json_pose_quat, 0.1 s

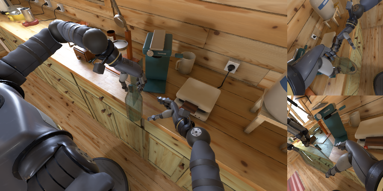R 436 -217 134, -20 88 -42, 97 22 0, 96, tips 15 -12 123, 21 106 124, 4 106 125, -13 107 122, -28 104 102. L 406 -126 227, -1 0 -100, -65 76 1, 35, tips 15 -20 124, 22 -71 126, 4 -69 125, -12 -64 122, -28 -65 109. Camera 116 -396 630, 53 40 -75, 60 -80 0
{"right": {"position": [0.436, -0.217, 0.134], "rotation": [0.420, -0.526, -0.660, -0.334], "gripper": 0.096, "thumb": [0.015, -0.012, 0.123], "index": [0.021, 0.106, 0.124], "middle": [0.004, 0.106, 0.125], "ring": [-0.013, 0.107, 0.122], "little": [-0.028, 0.104, 0.102]}, "left": {"position": [0.406, -0.126, 0.227], "rotation": [0.005, 0.346, -0.938, -0.003], "gripper": 0.035, "thumb": [0.015, -0.020, 0.124], "index": [0.022, -0.071, 0.126], "middle": [0.004, -0.069, 0.125], "ring": [-0.012, -0.064, 0.122], "little": [-0.028, -0.065, 0.109]}}

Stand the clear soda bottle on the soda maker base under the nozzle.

{"right": {"position": [0.435, -0.217, 0.135]}, "left": {"position": [0.415, -0.134, 0.228], "rotation": [0.001, 0.342, -0.940, 0.000], "gripper": 0.020, "thumb": [0.017, -0.037, 0.120], "index": [0.021, -0.059, 0.123], "middle": [0.004, -0.064, 0.124], "little": [-0.028, -0.066, 0.109]}}
